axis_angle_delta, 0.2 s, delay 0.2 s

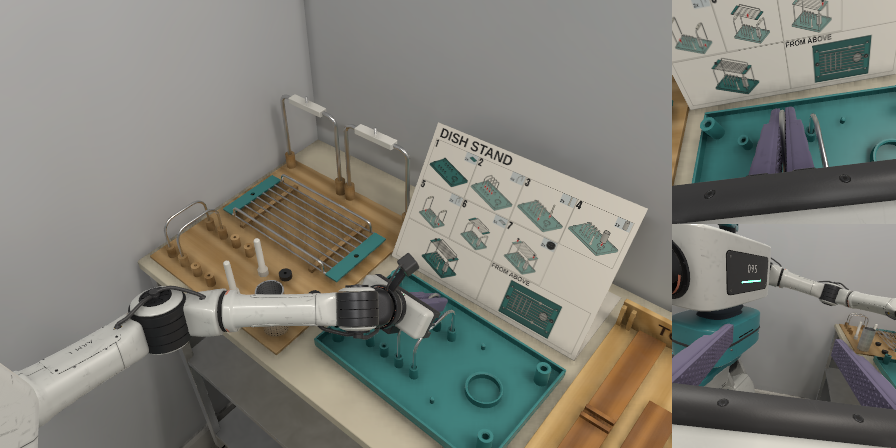R 341 -246 247, -34 94 -7, 94 34 -2, 128. L 785 187 92, 76 15 -63, 19 -98 0, 5. Base. Camera 261 -365 990, 38 63 -68, 83 -56 -7

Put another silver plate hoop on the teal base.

right position: 0.0 0.0 0.0
left position: 0.0 0.0 -1.1; rotation: 0.11 0.96 0.24 0.2; gripper: 0.0
